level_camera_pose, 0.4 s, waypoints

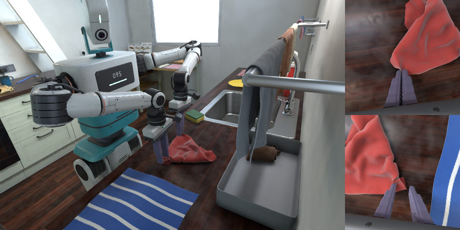R -68 502 648, 4 100 5, -52 6 -85, 32. L 4 498 824, -7 99 -12, -52 -14 -85, 2. Base. Camera 1444, -3 44 90, 100 6 0
R483625412504600505448506415032 L501625456493599488448486415002 B500500500

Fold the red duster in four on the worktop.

R486626416501600503466504406032 L501625456493599488448486415000
